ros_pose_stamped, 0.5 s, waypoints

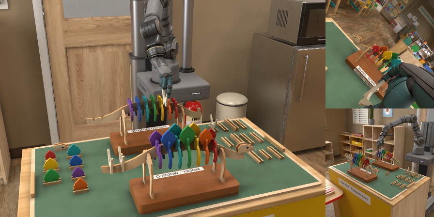R 537 -166 247, 0 0 -100, 100 0 0, 31, tips 13 10 105, 12 69 105, 5 37 56. Base. Camera 1583 -530 653, -87 30 -39, 32 95 0
pose: {position: {x: 0.5369, y: -0.1661, z: 0.2471}, orientation: {x: -0.706, y: -0.708, z: -0.001, w: 0.001}}
gripper: {position: 0.0307}
thumb: {thumb_x: 0.0126, thumb_y: 0.0097, thumb_z: 0.1045}
index: {index_x: 0.0124, index_y: 0.0695, index_z: 0.1052}
middle: {middle_x: 0.0055, middle_y: 0.0366, middle_z: 0.0563}
base: {forward: 0.0000, left: 0.0000, turn_left: 0.000}

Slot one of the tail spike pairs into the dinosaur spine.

pose: {position: {x: 0.4573, y: -0.3666, z: 0.2177}, orientation: {x: -0.709, y: -0.706, z: 0.003, w: -0.001}}
gripper: {position: 0.0158}
thumb: {thumb_x: 0.0127, thumb_y: 0.0155, thumb_z: 0.1044}
index: {index_x: 0.0127, index_y: 0.0648, index_z: 0.1051}
middle: {middle_x: 0.0054, middle_y: 0.0366, middle_z: 0.0565}
base: {forward: 0.0000, left: 0.0001, turn_left: 0.000}
